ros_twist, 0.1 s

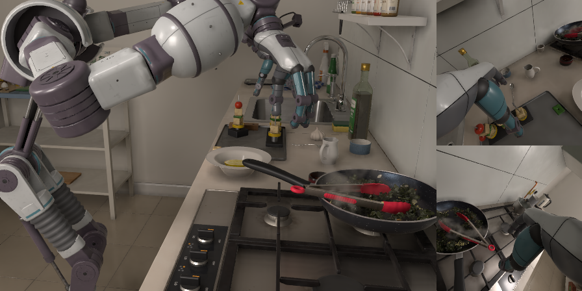R 627 -655 269, -3 -1 -100, 25 -97 1, 76, tips 21 10 153, 30 106 155, 5 106 155. L 778 -59 190, -7 -16 -98, -92 39 0, 83, tips 21 14 152, 22 -126 154, 8 -54 93. Base. Camera 355 -1470 480, 14 94 -32, 99 -15 0

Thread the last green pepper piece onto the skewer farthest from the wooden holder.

right_twist: {linear: {x: 0.000, y: 0.000, z: 0.000}, angular: {x: 0.00, y: 0.00, z: 0.00}}
right_gripper: {position: 0.076}
right_thumb: {thumb_x: 0.000, thumb_y: 0.000, thumb_z: 0.000}
right_index: {index_x: 0.000, index_y: 0.000, index_z: 0.000}
right_middle: {middle_x: 0.000, middle_y: 0.000, middle_z: 0.000}
left_twist: {linear: {x: -0.018, y: -0.022, z: -0.020}, angular: {x: 0.00, y: 0.00, z: 0.00}}
left_gripper: {position: 0.071}
left_thumb: {thumb_x: -0.001, thumb_y: -0.055, thumb_z: 0.010}
left_index: {index_x: 0.000, index_y: 0.057, index_z: 0.011}
left_middle: {middle_x: 0.000, middle_y: 0.000, middle_z: 0.000}
cmd_vel: {linear: {x: 0.000, y: 0.000}, angular: {z: 0.00}}
